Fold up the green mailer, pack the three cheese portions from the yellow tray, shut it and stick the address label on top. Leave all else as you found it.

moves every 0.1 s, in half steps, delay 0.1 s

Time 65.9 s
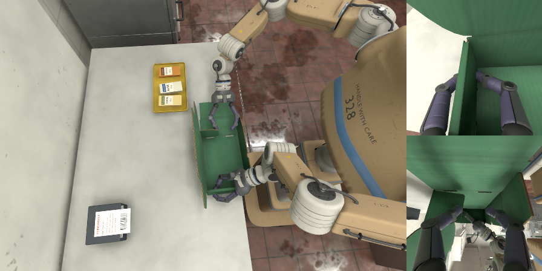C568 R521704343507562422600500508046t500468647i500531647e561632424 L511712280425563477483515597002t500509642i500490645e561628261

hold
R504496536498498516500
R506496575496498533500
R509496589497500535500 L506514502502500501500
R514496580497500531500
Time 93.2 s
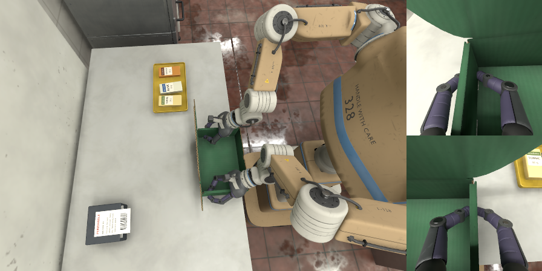C568 R503705337441581501498497600003t500487644i500507643e549613376 L506707278425562478483514598003t500511644i500491646e560624258

Lt500491496i500519490 B523476498
Rt500511496i500485494 Lt500488494i500523487 B524475498
Lt500486493i500526485 B519481499
Lt500492496i500518490 B509492500
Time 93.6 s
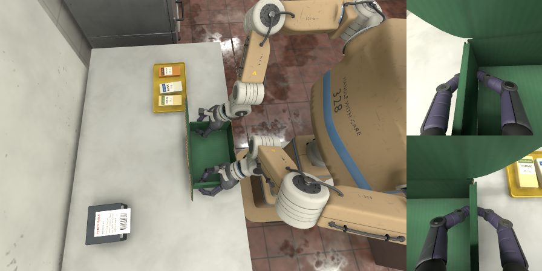C568 R493706345442581501499497600004t500486645i500507644e541613385 L497707287425563478484515598004t500511644i500491646e551624267

Li500518491
hold
hold
Lt500488495i500522488
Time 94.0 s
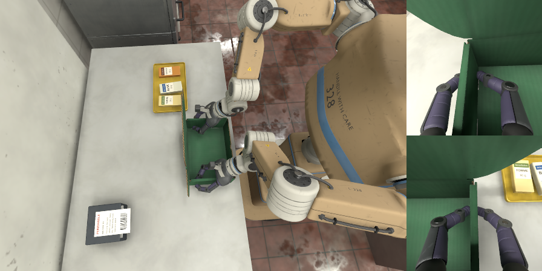C568 R492705346441581502499497600004t500487645i500507644e538613386 L495707288425562478484514598004t500512644i500491646e548623268

Lt500485493i500526485
Lt500491496i500519490
Li500518491
hold
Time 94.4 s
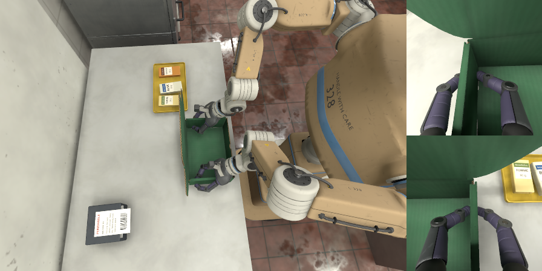C568 R491705347441581501499497600004t500487645i500507644e538613386 L495707289425563478484515598004t500511644i500491646e548624268

hold
hold
R503508499500498506500t500508497i500489496 L503504499507504492500t500494498i500514494
R505518498498494510500t500506498i500493497 L503512499517508483500t500497499i500511495
